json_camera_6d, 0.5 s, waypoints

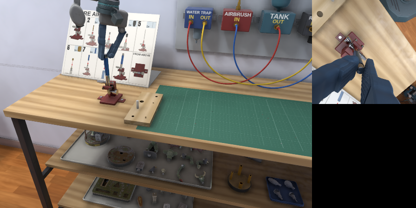R -173 -160 763, -19 88 44, -94 -4 -34, 11. Camera 417, 1 -87 -50
{"arm": {"position": [-0.173, -0.160, 0.763], "rotation": [0.281, 0.478, -0.832, -0.940, -0.037, -0.338], "gripper": 0.011}}

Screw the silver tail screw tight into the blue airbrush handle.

{"arm": {"position": [-0.173, -0.159, 0.763], "rotation": [0.280, 0.478, -0.833, -0.940, -0.039, -0.339], "gripper": 0.026}}
